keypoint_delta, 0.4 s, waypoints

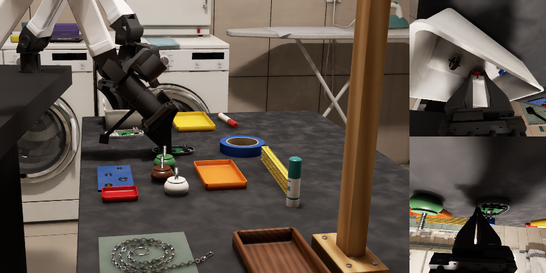R -85 425 1366, 68 73 8, -13 1 99, 1. L -232 421 1666, -24 92 -31, 79 0 -61, 23. Camera 443, 0 27 96, 100 -2 0

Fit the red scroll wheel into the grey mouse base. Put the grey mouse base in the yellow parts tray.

R500500500500500505501500496 L500495500493500505509501493
